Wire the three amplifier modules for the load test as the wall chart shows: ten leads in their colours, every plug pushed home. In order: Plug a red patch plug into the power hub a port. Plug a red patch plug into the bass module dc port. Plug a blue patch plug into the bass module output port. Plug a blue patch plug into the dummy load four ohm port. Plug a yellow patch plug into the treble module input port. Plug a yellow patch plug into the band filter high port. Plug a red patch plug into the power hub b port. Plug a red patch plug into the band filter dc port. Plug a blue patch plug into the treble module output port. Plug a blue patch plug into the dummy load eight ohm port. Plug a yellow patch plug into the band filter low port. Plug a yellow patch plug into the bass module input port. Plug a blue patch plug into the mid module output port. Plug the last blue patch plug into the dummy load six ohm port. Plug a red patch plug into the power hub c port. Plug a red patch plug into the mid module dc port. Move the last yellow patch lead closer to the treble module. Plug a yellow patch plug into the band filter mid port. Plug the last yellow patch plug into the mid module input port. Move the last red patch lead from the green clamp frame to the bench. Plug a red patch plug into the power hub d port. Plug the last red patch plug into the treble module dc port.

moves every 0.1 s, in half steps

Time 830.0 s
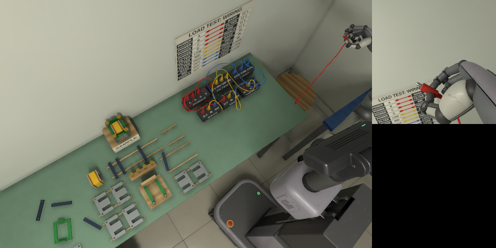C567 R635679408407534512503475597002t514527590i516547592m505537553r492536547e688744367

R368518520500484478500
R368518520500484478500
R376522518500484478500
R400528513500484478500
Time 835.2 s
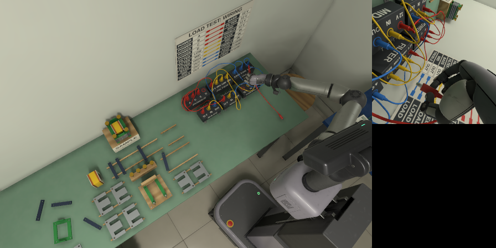C567 R581789442465550579407493463002t514527590i516547592m505538553r492536547e675739379

hold
hold
hold
hold
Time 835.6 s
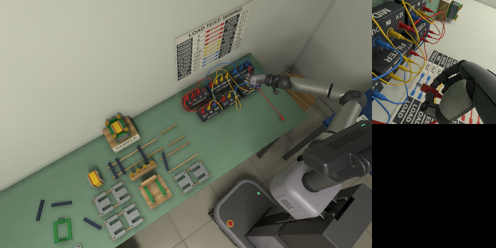C567 R581789442465550579407493463002t514527590i516547592m505538553r492536547e675739379

hold
hold
hold
hold
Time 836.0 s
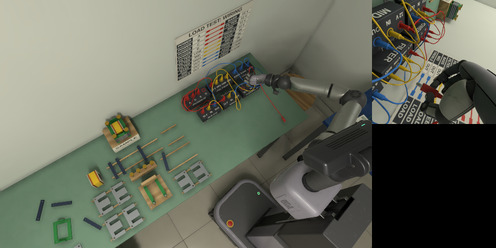C567 R581789442465550579407493463002t514527590i516547592m505538553r492536547e675739379

hold
hold
hold
hold
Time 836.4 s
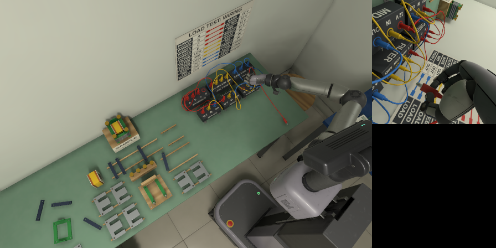C567 R581789442465550579407493463002t514527590i516547592m505538553r492536547e675739379

hold
hold
hold
hold
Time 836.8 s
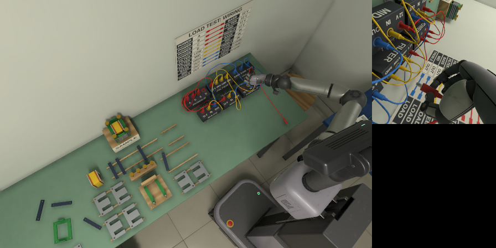C567 R581789442465550579407493463002t514527590i516547592m505538553r492536547e675739379

hold
hold
hold
hold
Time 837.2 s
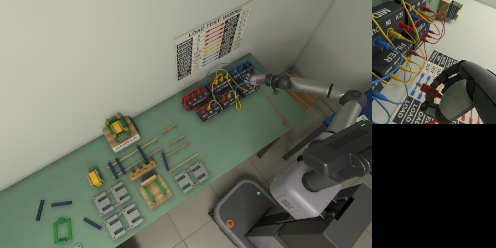C567 R581789442465550579407493463002t514527590i516547592m505538553r492536547e675739379

hold
hold
hold
hold
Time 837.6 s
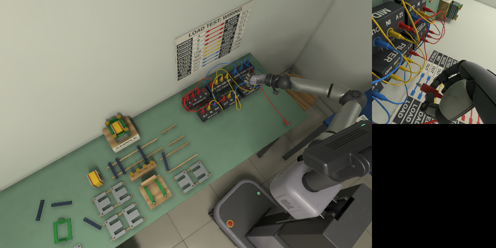C567 R581789442465550579407493463002t514527590i516547592m505538553r492536547e675739379

hold
hold
hold
hold
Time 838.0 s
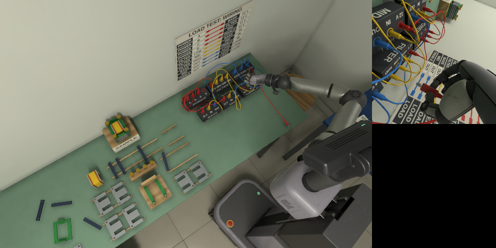C567 R581789442465550579407493463002t514527590i516547592m505538553r492536547e675739379

hold
hold
hold
hold
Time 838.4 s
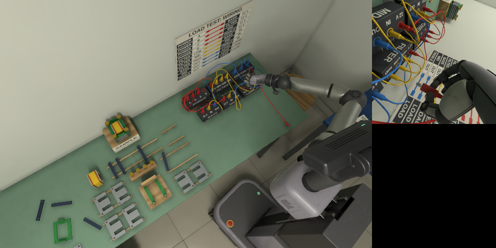C567 R581789442465550579407493463002t514527590i516547592m505537553r492536547e675739379

hold
hold
hold
hold
